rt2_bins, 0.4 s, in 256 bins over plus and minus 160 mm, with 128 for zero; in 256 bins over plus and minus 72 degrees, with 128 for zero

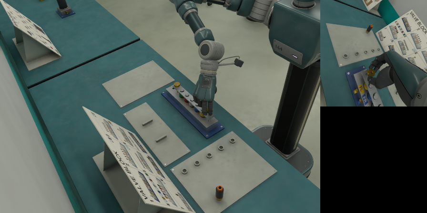R 456 -20 912, 0 0 -100, 78 63 0, 18, tips 14 28 124, 24 62 126, 6 60 125, -10 43 56, -22 41 51. Base. Camera 957 577 1733, -31 -63 -71, -84 54 -11

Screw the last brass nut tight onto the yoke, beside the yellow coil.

0 128 128 120 128 128 128 248 128 128 128 128 128 128 128 128 128 128 128 128 128 128 128 128 128 128
